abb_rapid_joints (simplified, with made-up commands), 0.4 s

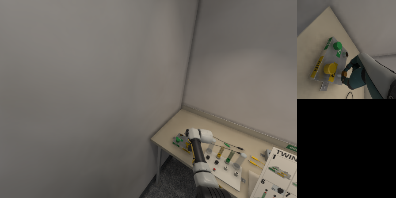R joints 41 -1 55 8 -51 -52, 683 -228 57, 30 -35 -89, 76 65 0, 6, tips 15 32 124, 16 62 125, 7 45 63, -10 42 56, -22 42 51. Torso joints 439. Base. Camera 83 10 719, 86 12 -49, 14 -99 0
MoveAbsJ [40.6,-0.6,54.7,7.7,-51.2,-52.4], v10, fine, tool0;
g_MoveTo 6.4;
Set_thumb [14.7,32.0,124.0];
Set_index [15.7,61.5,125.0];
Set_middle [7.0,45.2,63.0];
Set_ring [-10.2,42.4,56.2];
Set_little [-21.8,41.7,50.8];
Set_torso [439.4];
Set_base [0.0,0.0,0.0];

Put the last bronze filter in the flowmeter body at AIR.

MoveAbsJ [40.6,-0.5,54.5,7.8,-51.1,-52.4], v10, fine, tool0;
g_MoveTo 18.8;
Set_thumb [15.4,21.4,124.0];
Set_index [15.5,72.1,125.0];
Set_middle [7.0,43.3,66.1];
Set_ring [-10.1,41.5,59.3];
Set_little [-21.7,40.7,54.7];
Set_base [0.1,-0.1,0.0];
